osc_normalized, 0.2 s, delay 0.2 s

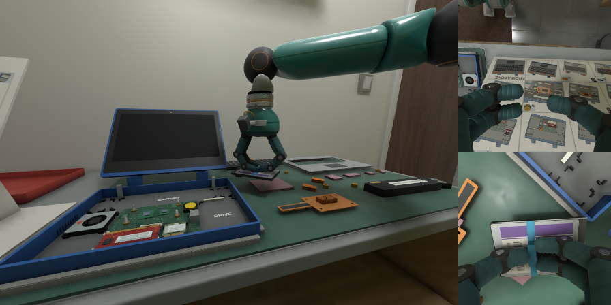R 515 -182 52, 0 -1 -100, 72 69 0, 3, tips 0 -13 129, 12 7 130, -12 7 130. L 371 342 248, 0 1 -100, 1 100 1, 24, tips 0 22 129, 12 -20 131, -12 -20 130. Base. Camera 188 -24 165, 95 -25 -18, -25 -97 0

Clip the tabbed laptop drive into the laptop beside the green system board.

[-0.185, 0.209, 0.001, -0.008, 0.013, -0.387, 1.00, 0.000, 0.000, 0.000, 0.000, 0.000, 0.000, 0.000, 0.000, 0.000, 0.000, 0.000, 0.000, 0.000, 0.000, 0.000, 0.61, 0.000, 0.000, 0.000, 0.000, 0.000, 0.000, 0.000, 0.000, 0.000, 0.000, 0.000, 0.000]
